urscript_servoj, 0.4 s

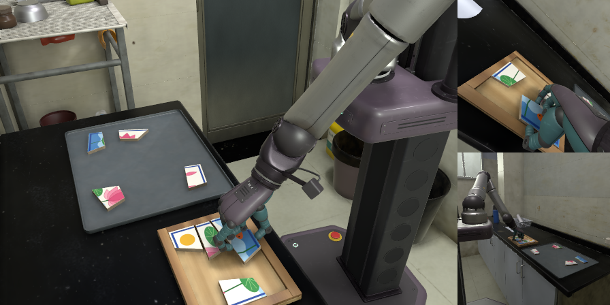R joints -73 59 -36 124 -13 -24 61, 401 224 20, -3 -1 -100, 98 18 -3, 31, tips 16 15 110, 16 78 111, 6 45 62, -10 43 56, -22 42 51. Torso joints 681. Base. Camera 577 775 623, -22 -80 -56, -96 27 -1
servoj([-1.2686, 1.0279, -0.6346, 2.1701, -0.2182, -0.4120, 1.0615])
rq_move(172)
set_thumb([0.016, 0.015, 0.110])
set_index([0.016, 0.078, 0.111])
set_middle([0.006, 0.045, 0.062])
set_ring([-0.010, 0.043, 0.056])
set_little([-0.022, 0.042, 0.051])
set_torso([0.681])
set_base([0.000, 0.000, 0.0000])

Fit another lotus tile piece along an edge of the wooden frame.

servoj([-1.2734, 1.0148, -0.6399, 2.1767, -0.2182, -0.4058, 1.0584])
rq_move(165)
set_thumb([0.015, 0.013, 0.112])
set_index([0.016, 0.081, 0.113])
set_middle([0.006, 0.044, 0.067])
set_ring([-0.010, 0.042, 0.059])
set_little([-0.021, 0.040, 0.054])
